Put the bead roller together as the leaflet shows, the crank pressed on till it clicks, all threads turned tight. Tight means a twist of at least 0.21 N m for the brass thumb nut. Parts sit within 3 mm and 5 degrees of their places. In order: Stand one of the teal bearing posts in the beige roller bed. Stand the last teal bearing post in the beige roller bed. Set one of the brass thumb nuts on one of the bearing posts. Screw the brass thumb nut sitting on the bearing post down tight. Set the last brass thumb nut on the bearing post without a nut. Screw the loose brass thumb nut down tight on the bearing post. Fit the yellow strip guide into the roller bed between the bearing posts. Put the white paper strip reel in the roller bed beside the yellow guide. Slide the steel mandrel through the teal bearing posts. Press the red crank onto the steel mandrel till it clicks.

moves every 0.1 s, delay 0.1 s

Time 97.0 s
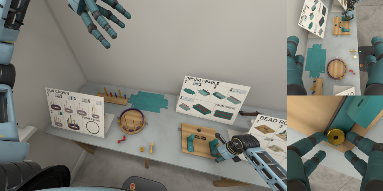C547 R612673290500600500588500547034t518475631i519525631m481525631r481475631e614596216 L482523337573568494482510402111t519566631i519434631m481434631r481566631e404538300

hold
hold
hold
hold
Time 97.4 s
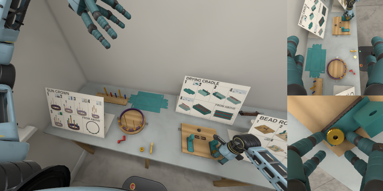C547 R613673290499600500579500561034t518475631i519525631m481525631r481475631e614595217 L482523337573568494482510402111t519566631i519434631m481434631r481566631e404538300

Rt500505500i500495500m500496500r500505500
hold
Rt500505500r500505500
Rt500505500i500495500m500496500r500505500
Rt500501500i500501500m500496500r500505500
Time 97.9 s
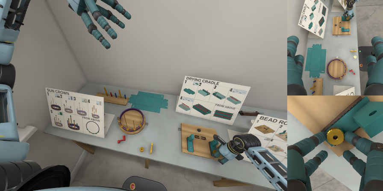C547 R613673290499600500579500561025t518480631i519521631m481521631r481480631e614595217 L482523337573568494482510402111t519566631i519434631m481434631r481566631e404538300

Ri500501500r500505500
Rm500496501r500505500
Rm500496501r500505500
Rm500496500r500505500
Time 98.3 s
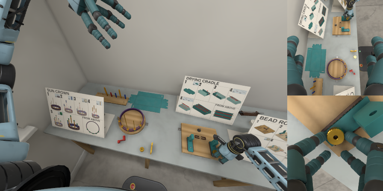C547 R613673290499600500579500561026t518480631i519523631m481516631r481486631e614595217 L482523337573568494482510402111t519566631i519434631m481434631r481566631e404538300

Rm500495500r500505500
Rm500494500r500505500
Rr500505500
Rm500495500r500505500
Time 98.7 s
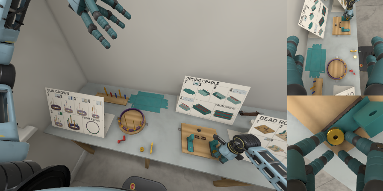C547 R613673290499600500579500561026t518480631i519523631m481511631r481491631e614595217 L482523337573568494482510402111t519566631i519434631m481434631r481566631e404538300

Rm500494500r500505500
Rm500494500
Rt500511496i500484495m500486493r500513493
Rt500521491i500470486m500473482r500527482
Rt500528486i500461477m500465471r500535471
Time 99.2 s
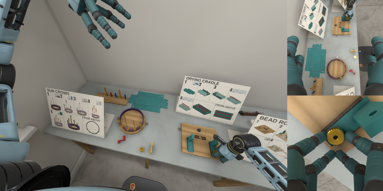C547 R613673290499600500579500561023t518481631i519521631m481506631r481495631e614596217 L482523337573568494482510402111t519566631i519434631m481434631r481566631e404538300

Ri500462478m500466473
Rr500534473
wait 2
R500498498500508499500
R500498498500516499500
R499498497500523499500
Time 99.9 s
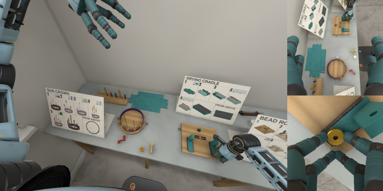C547 R612673290500600500581500559021t518482630i519520630m481505630r481496630e614596216 L482523337573568494482510402111t519566631i519434631m481434631r481566631e404538300

R498498497501526500500
R498499497501526500500
R497499497500526500500e493509497
R497499498500527500500
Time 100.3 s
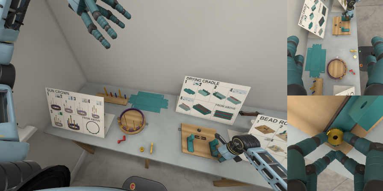C547 R612673289500600500594500535020t518482630i519518630m481505630r481496630e613597215 L482523337573568493482510402111t519566631i519434631m481434631r481566631e404538300

R496499499500527500500
R496499499500527500500
R496499499500527500500
R496499500500527500500
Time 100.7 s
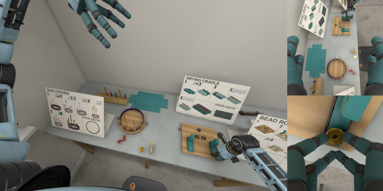C547 R610673289500600500600500507020t517482630i519519630m481505630r481496630e611600214 L482523337573568494482510402111t519566631i519434631m481434631r481566631e404538300

R497499499500526499500e490510499
R498499501501519499500
hold
hold
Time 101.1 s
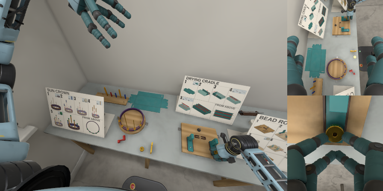C547 R609673289501600500598499482018t517483630i519517630m481505630r481496630e608602215 L482522337573568494482511402111t519566631i519434631m481434631r481566631e405538301

R501499503
hold
Ri499465479
Rt501514495i499481492m500481489r500519489 L501506498t500488500i500512500m500512500r500488500
Rt500499500i500499500m500501500r500501500 L502517495500499502500
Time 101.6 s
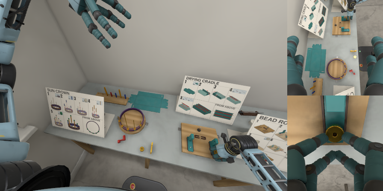C547 R609673289501600500598499480018t517483630i519517630m481505630r481496630e608602214 L482523337573568494482510402111t519566631i519434631m481434631r481566631e405538301

Rt500498500i500502500m500502500r500498500 L503531491500497504500t500489500i500511500m500511500r500489500
R501499502500501500500t500496500i500504500m500504500r500496500 L504544487500495505500t500489499i500510499m500510499r500490499
R500498501t501491500i500510500m500515500r500484500 L504554484500494507500t500489500i500511500m500511500r500489500
Rt501488500i500513500m500518500r500480500 L505560481500493508500t500489500i500511500m500511500r500489500
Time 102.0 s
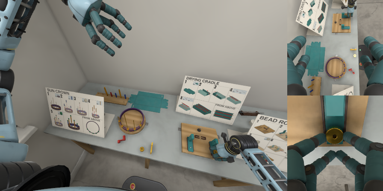C547 R609673289501600500598499480025t516479631i519520631m481509631r481494631e608602214 L483531335571570496484510402089t519552631i519447631m481447631r481553631e401542299

R499492497t502490500i500508500 L505563478500492509500t500488500i500512500m500512500r500488500
R499484495501499500500t502499500i500501500r500489500 L505564478500492510500t500488500i500512500m500512500r500488500e482513483
R495474499505494499500t501504500m500504500 L505565478499491511500t500488500i500511500m500511500r500489500e487508486
R488466506513486498500m500502500 L506565479499491512500t500495500i500511500m500511500r500489500
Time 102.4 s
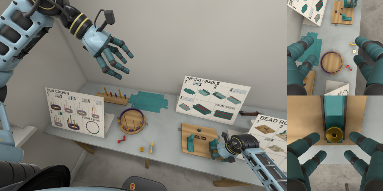C547 R609670289501600500598499480044t518469631i519529631m481526631r481474631e609601212 L485554329563577503493509401058t519536631i519461631m481461631r481539631e393548291

R481463512520479498500 L506565480498490512500t500495500i500505500m500505500r500495500
R477464515524474499500e507482472 L506565480498490512500i500505500m500505500r500495500
R475466516527472501500e504483471 L505565479498490512500t500496499i500504499m500504499r500496499
R476469516528471503500e502484472 L506565479498490512500t500491498i500513497m500513497r500487497
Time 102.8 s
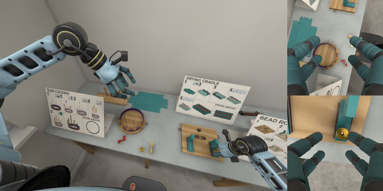C547 R604659293500598522600499502038t518473631i519527631m481527631r481473631e612595204 L487576323552585508504507400045t519530631i519469631m481469631r481531631e391552290

R477471517528471506500e501485475 L506565479498489512500t500497499i500504499m500504499r500496499
R478472517528470508500e500487480 L506565480497489513500t500502501i500499501m500499501r500501501
R477472518527471510500 L506565480497489513500i500495501m500495501r500505501
R477471519526472512500 L507565480496489512500i500496501m500496501r500504501
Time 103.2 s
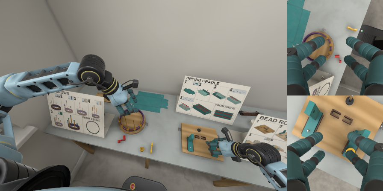C547 R595649299483587547594500534038t518473631i519527631m481527631r481473631e612590197 L489598317538592510515505401037t519527631i519474631m481474631r481526631e395556294

R478472519523475512500 L506565480496489512500t500501500
R482474518518480510500 L506566480496489512500
R486480513513486508500 L506566480496489511500
R492488508 L506566480496490511500
